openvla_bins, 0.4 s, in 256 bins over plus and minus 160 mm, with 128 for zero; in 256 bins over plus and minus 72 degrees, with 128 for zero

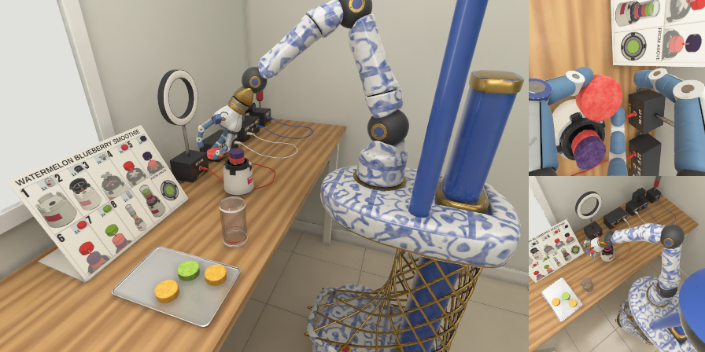R -171 -87 964, -57 76 31, -54 -63 56, 52, tips 0 -37 147, 26 15 146, -30 19 147. Base. Camera 585, -3 -88 -47

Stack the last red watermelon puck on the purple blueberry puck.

160 90 181 128 143 139 64 128 131 128 123 125 126 134 124 126 128 128 128
